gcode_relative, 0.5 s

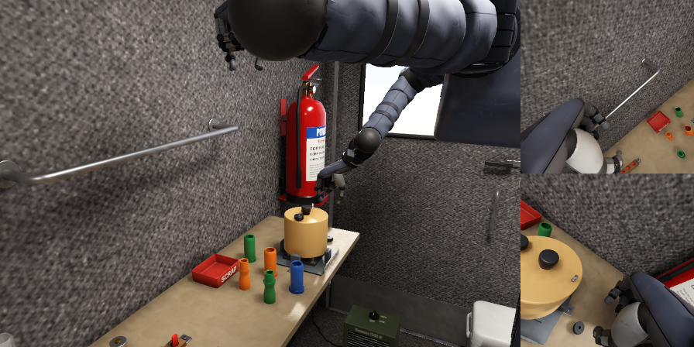R 452 -159 905, 0 1 -100, 100 6 0, 24, tips 14 20 124, 15 74 126, 6 44 74, -10 40 66, -22 39 60. L 426 281 1314, 0 0 -100, -100 0 0, 29, tips 15 -17 125, 15 -77 126, 6 -44 74, -10 -40 66, -21 -39 60. Base. Camera -20 852 1305, 57 -78 -27, -81 -58 -2

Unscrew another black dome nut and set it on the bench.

T1 G91 G1 X2.2 Y49.8 Z38.6 A-0.3 B0.0 C-19.4 S23.2
T2 G91 G1 X0.0 Y0.0 Z0.0 A0.0 B0.0 C0.0 S29.0
